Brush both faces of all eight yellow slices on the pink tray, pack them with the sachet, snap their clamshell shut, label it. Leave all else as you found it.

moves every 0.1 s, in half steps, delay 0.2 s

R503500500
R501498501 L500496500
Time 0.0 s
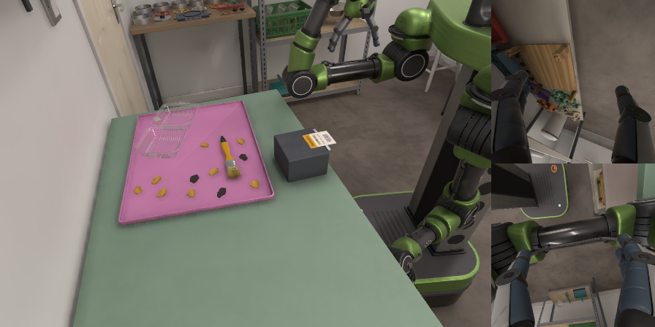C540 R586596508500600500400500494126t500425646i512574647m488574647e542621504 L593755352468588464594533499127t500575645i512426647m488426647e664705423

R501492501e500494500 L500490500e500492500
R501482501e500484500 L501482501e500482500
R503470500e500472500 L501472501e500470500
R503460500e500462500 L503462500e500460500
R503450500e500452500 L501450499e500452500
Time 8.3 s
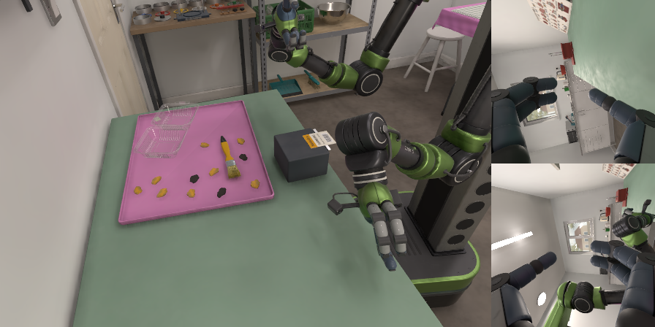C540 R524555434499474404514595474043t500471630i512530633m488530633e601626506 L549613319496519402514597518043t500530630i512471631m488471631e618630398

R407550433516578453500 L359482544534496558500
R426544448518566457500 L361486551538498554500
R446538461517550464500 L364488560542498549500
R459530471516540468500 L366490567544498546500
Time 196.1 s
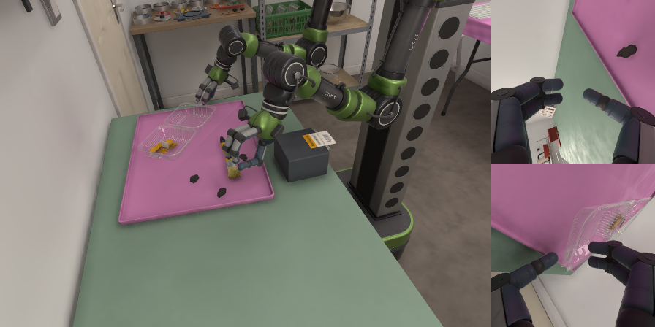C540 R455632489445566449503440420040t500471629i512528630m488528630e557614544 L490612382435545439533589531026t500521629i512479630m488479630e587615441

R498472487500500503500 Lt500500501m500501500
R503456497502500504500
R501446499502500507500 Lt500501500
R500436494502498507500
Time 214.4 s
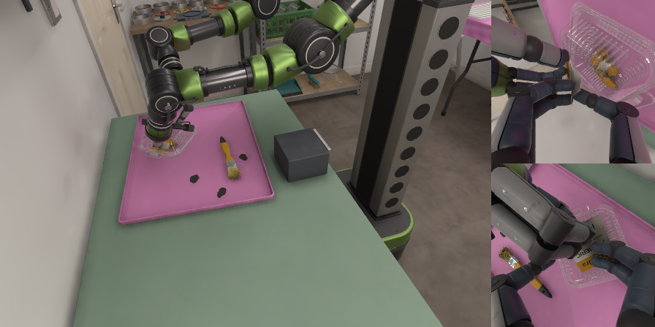C540 R441619438482585450419516556047t500468629i512531630m488531631e511558518 L434618437472553580476577441000t500506629i512494630m488493630e537565428

hold
hold
Rm500503503
hold
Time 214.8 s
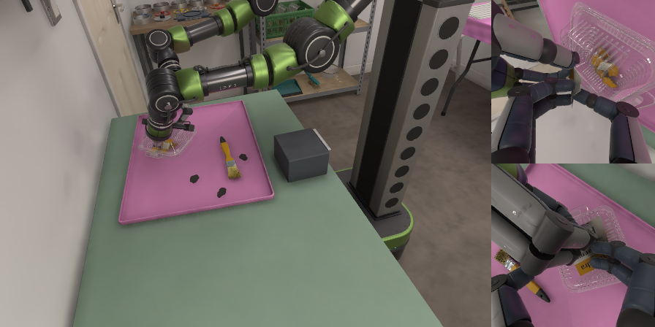C540 R440620438481585451418515556046t500468629i512531630m488529628e510556517 L434618437472553580476577441000t500506629i512494630m488494630e537564428

Rm500504504
hold
Rm500505505 Lt500497499i500503499m500502499
Rm500506505 Lt500500501i500501500m500501500
Rm500506505 Lt500502500i500499500m500498500
Rm500506505 Lt500503500i500497500m500497500
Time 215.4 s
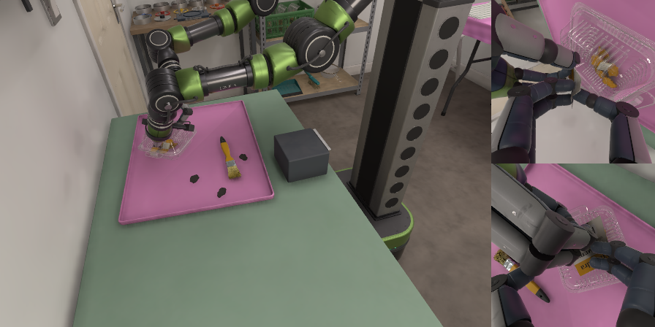C540 R441620438481585451419514556046t500468629i512531630m488529629e510556517 L435618437472553580476577441000t500506630i512493631m488493630e537564428

Rm500507506 Lt500504499i500496499m500496499
Lt500510500i500492500m500492500
Rm500508506 Lt500511500m500494500
Lt500511501
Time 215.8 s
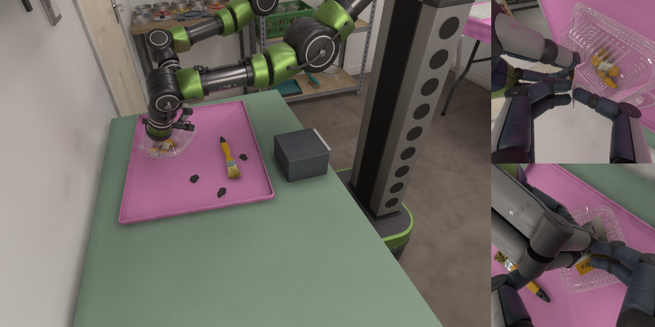C540 R441620438481585451419514556046t500468629i512531630m488530630e510556517 L435617437472553580476577441004t500510629i512489630m488489630e537564428

Rm500509505 Lt500509501
Rm500509505
Lt500506502
Lt500506502
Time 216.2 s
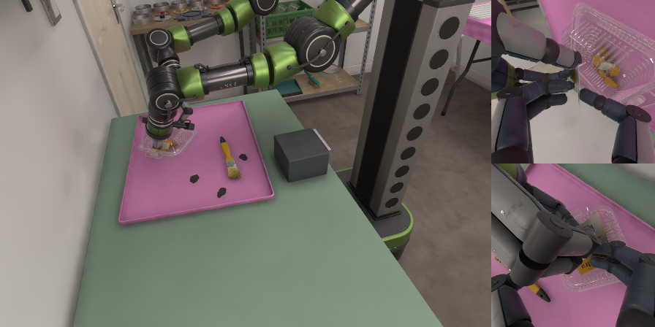C540 R441620438481585451418514556046t500468629i512531630m488530630e510556517 L435617437472553580476576440015t500517628i512485631m488485630e537564428

Rm500510505
L500506497t500505503
L500506494
Rm500511505
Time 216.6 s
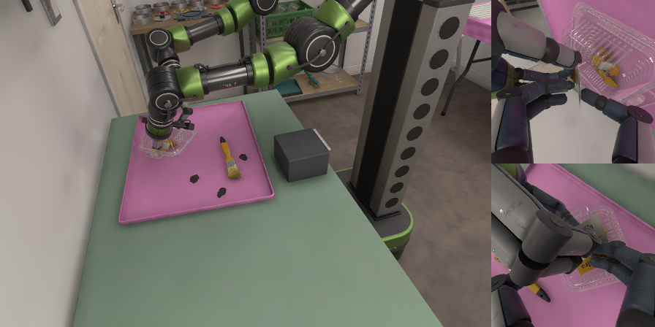C540 R441620438481585451418514556046t500468629i512531630m488530630e510556517 L435617437472553580476576440016t500518628i512484631m488485630e537564428

L501506493t500504503
Rm500511505 L500506492
L498506490
Rm500512505 L500504489
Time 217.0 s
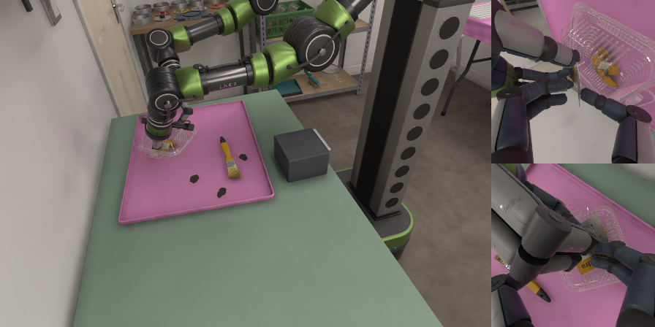C540 R441620437481585451418514556046t500468629i512531630m488530630e510556517 L434617436472553580476576440016t500517629i512484631m488485630e536564428

L498504485
L496504478
Rm500512505 L494502465
L491500448
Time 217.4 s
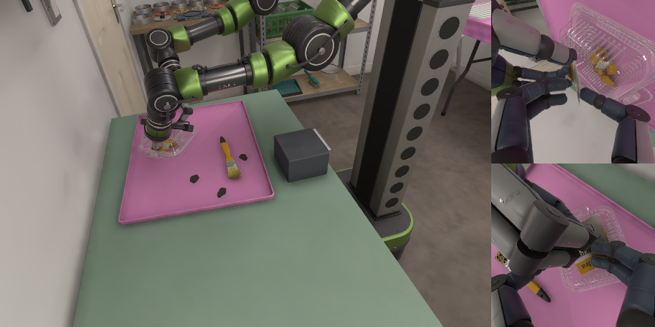C540 R441620437481585450418514556046t500468629i512531630m488531631e510556517 L434617435472553580476577440015t500517630i512484631m488485630e535563427

L491498445
hold
Lt500501500
L501496496t500498499
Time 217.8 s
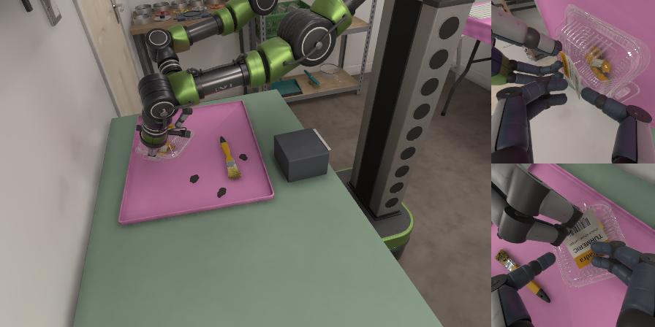C540 R440620437481585451418514556047t500468629i512531630m488532630e510556517 L433617428472553580476577441019t500521631i512484631m488485630e532557423

Lt500496498
hold
hold
hold
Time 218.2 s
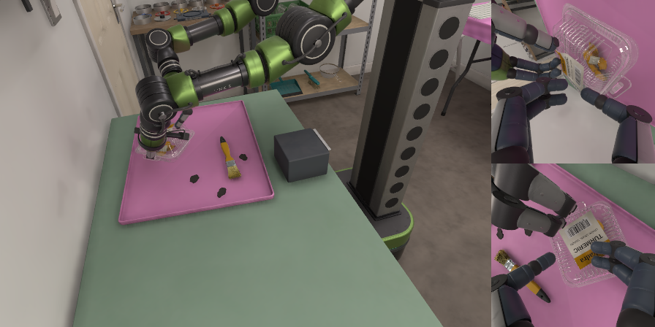C540 R440620437481585451418514556047t500468629i512531630m488532630e510556517 L433617427472552580476577441016t500518630i512484631m488485630e532557422

R507498504 L500478503494502500500t500504500i500496500m500495501
R507482510 L500462506489504500500t500512500i500487500m500487500
R505470542499502499500 L496460510470508500500t500515500i500485500m500484500
R503464582497504500500m500507502 L496472516455512499500
R502464619497506503500m500498499 L495486523441516500500
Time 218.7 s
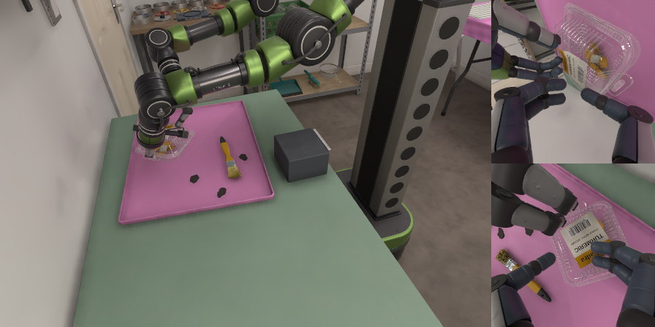C540 R441618438482585451419515556049t500468629i512531630m488537634e511559519 L432614427473555579475575439030t500524630i512478631m488478631e533559424

R503468641496506504500m500492496 L494494527433518499500
R502472651496508504500m500491496 L493500526428520499500
R502476654497508503500 L491506524425520499500
R499478654499508504500 L491508524425520499500
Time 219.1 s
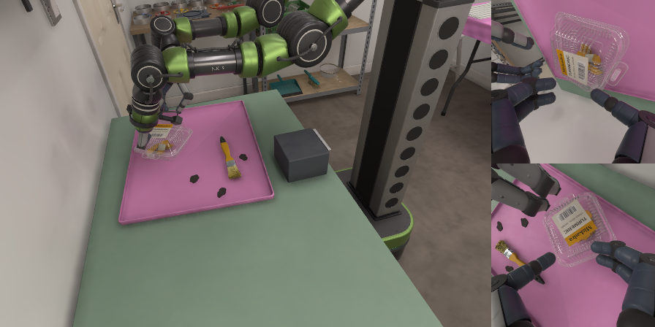C540 R440613455479584450420514558049t500468629i512531630m488536633e518571531 L431613430479577560470553421047t500533630i512469631m488469630e532561432

R499478646499506504500 L493510526425520499500
R502484608m500499500 L493508526425520499500
R503490562 L494510524425520499500
L494510524422520499500
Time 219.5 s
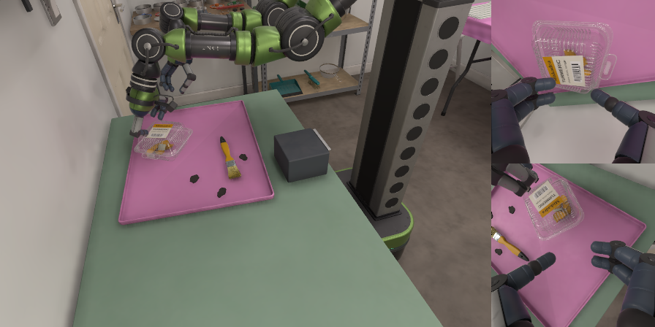C540 R440610479475583450422513561047t500468629i512531630m488532631e524578542 L430615432485595526461519410047t500533630i512469631m488468630e531562443

L494512521428520499500
L495518517446516499500
L499524510
L502526504
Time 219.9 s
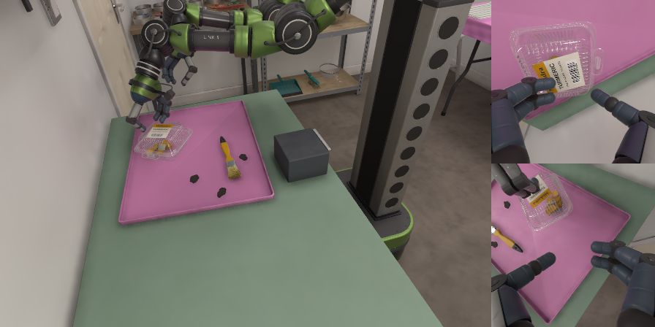C540 R440609484474583450422513561047t500468629i512531630m488532631e524578543 L428617435487598488451483415047t500533630i512469631m488468630e531561453

L503526500
L503518500
L504508498
L506496500
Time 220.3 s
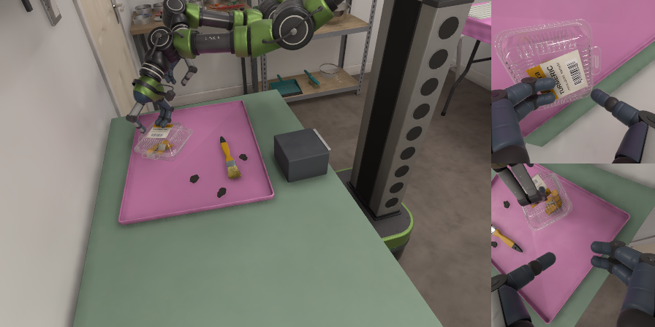C540 R440609484474583450422513562047t500468629i512531630m488532631e524578543 L428621436487597480448476418047t500533630i512469631m488468630e530560455

L507488498i500499501
L525488496i500498501m500499501
L542492493i500499500
L543504491
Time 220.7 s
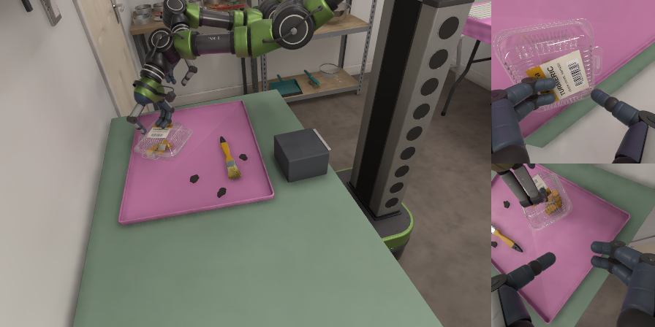C540 R440609484474583450422513562047t500468629i512531630m488532631e524578543 L428620436487597480448476418047t500533630i512469631m488469630e531561455

L529512494
L514512497
R500500500500502500500 L506506500
R500500500 L504498498
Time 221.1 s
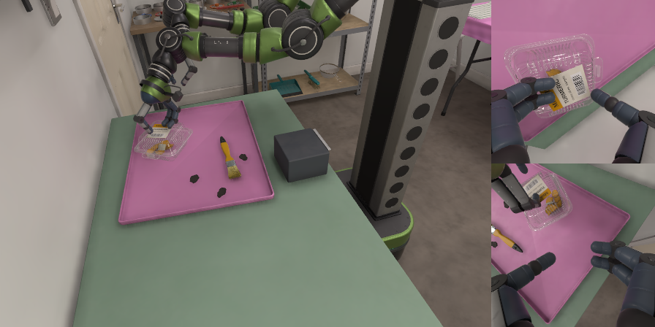C540 R440609484474583450422513561047t500468629i512531630m488532631e524578543 L433621435487597480448476418048t500533630i512469630m488468631e536567454

L503488494
L498488476i500499501
L491492459
L491502459
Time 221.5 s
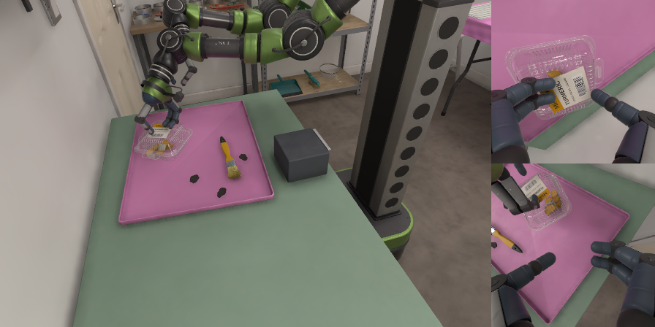C540 R439609484474583450423513562047t500468629i512531630m488532631e524579543 L433621435487597480448476418048t500533630i512469630m488468631e536567454

L495512473
hold
hold
L503496497
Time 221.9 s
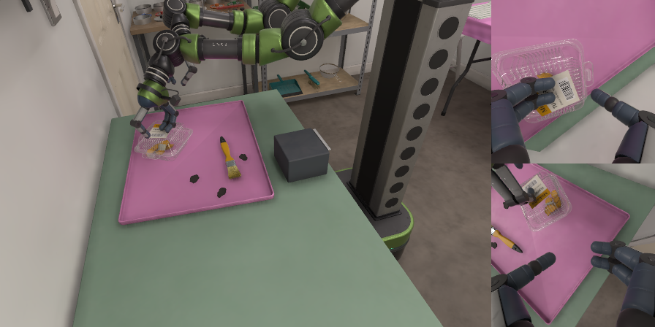C540 R440609484474583450423513562047t500468629i512531630m488532631e524579543 L432621429487597480448476418048t500533630i512468631m488468631e535566452

L499490499
L483488504
L469492507
L471502508
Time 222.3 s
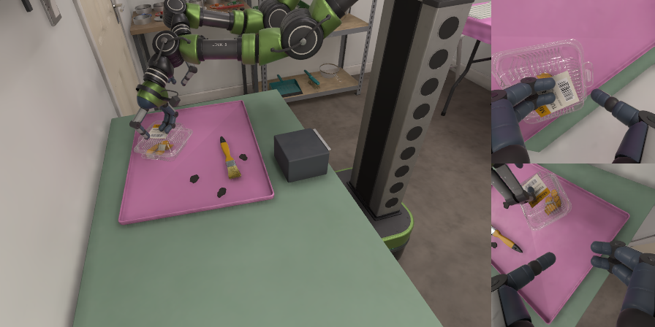C540 R440609484474583450423513562047t500468629i512531630m488532631e524579543 L432621429487597480448476418048t500533630i512468631m488468631e534565452

L482510505
L494510503
hold
L504496498
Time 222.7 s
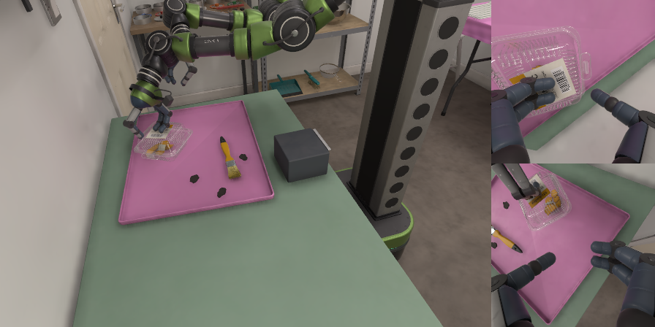C540 R440609484474583450423513562047t500468629i512531630m488532631e524579543 L427621430487597480448476418048t500533630i512469631m488469631e529559452

L504488496
L499488477
L494492462
L496502463
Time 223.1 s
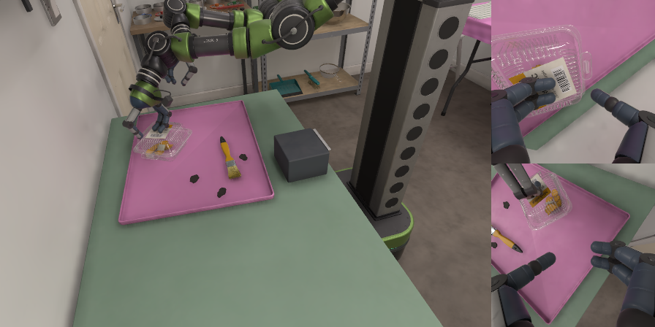C540 R440609484474583450423513562047t500468629i512531630m488532631e524579543 L427620430487597480448476418048t500533630i512468631m488468631e529559452

L499510477
L502512491
L503506497
L504496498
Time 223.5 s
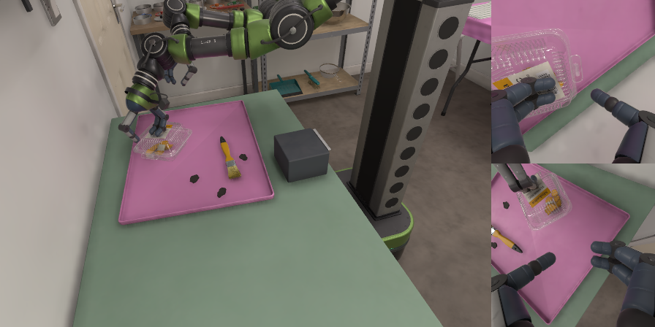C540 R440609484474583450423513562047t500468629i512531630m488532631e524579543 L426621425487597480448476418048t500533630i512468631m488468631e528557450

L507488495
L522488491
L536492487
L538504488
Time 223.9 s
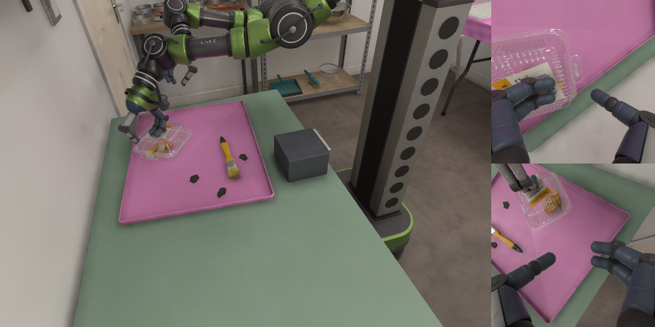C540 R440609484474583450423513562047t500468629i512531630m488532631e524579543 L426620425487597480448476418048t500533630i512468631m488468631e529559449

L525510493
L514512497
L506506500
L504498498
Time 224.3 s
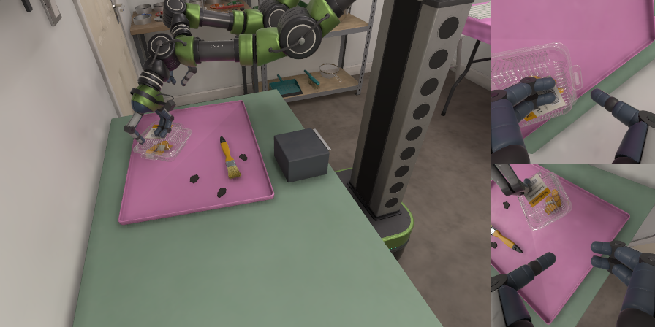C540 R440609484474583450423513562047t500468629i512531630m488532631e524579543 L430621423487597480448476418048t500533630i512468631m488468631e534564449

L506484497
L514460488
L526436478
L551426457
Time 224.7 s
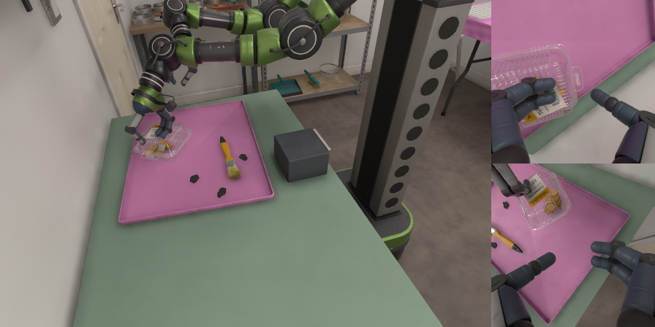C540 R440609484474583450423513562047t500468629i512531630m488532631e524579543 L431620423487597480448476418048t500533630i512468631m488468631e534565449

L570426439
L583430424
L589432418
L590434417
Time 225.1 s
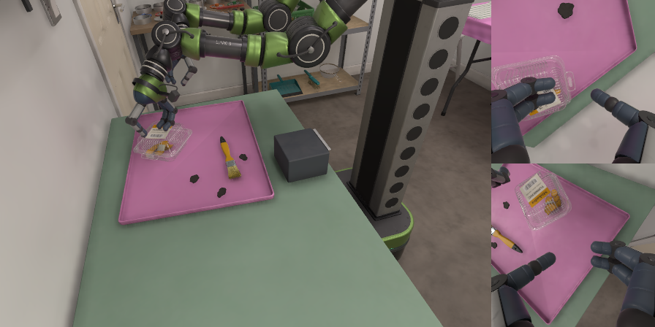C540 R440609484474583450423513562047t500468629i512531630m488532631e524579543 L438609416487597480449476418048t500533630i512468631m488468631e542572445

L586438421
L563454444
L538474467
hold
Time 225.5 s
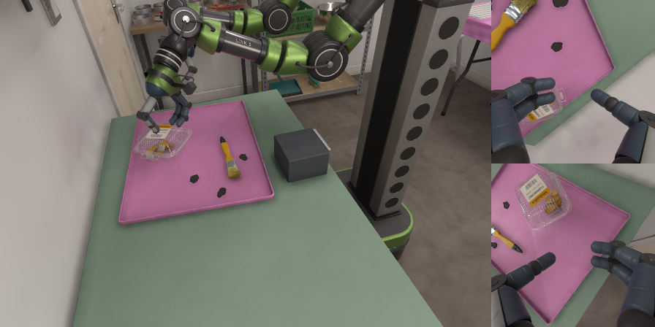C540 R440609484474583450423513562047t500468629i512531630m488532631e524579543 L452599404486597480448476418048t500533630i512468631m488468631e550578441

hold
hold
hold
hold
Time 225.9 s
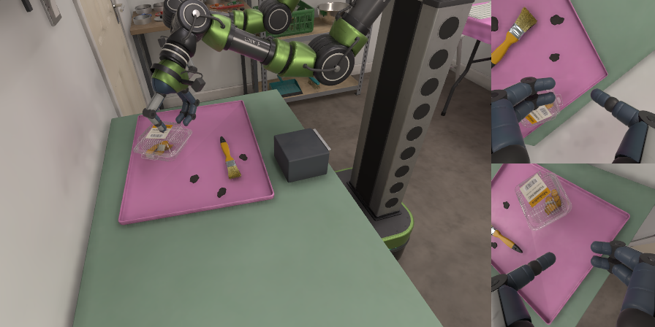C540 R440609484474583450423513562047t500468629i512531630m488532631e524579543 L455597401487597480448476418048t500533630i512468631m488468631e551579440

hold
R503498500
hold
R503498500
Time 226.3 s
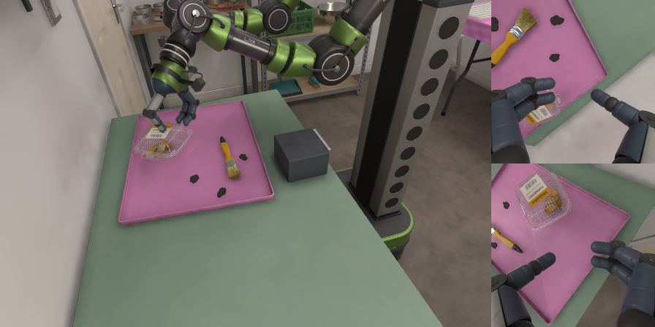C540 R440609484474583450423513562047t500468629i512531630m488532631e524579543 L455597401487597480448476418048t500533630i512468631m488468631e551579440

hold
hold
R503498500
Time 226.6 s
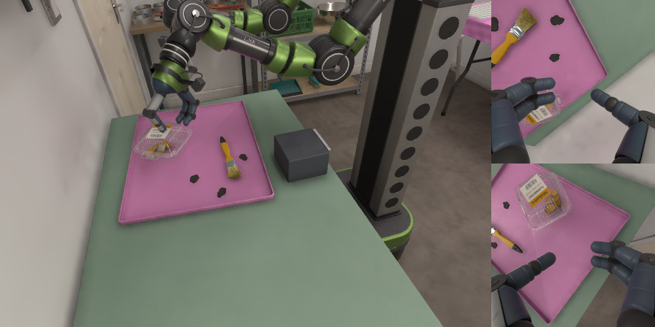C540 R440609484474583450423513562047t500468629i512531630m488532631e524579543 L455597401487597480448476418048t500533630i512468631m488468631e551579440

done
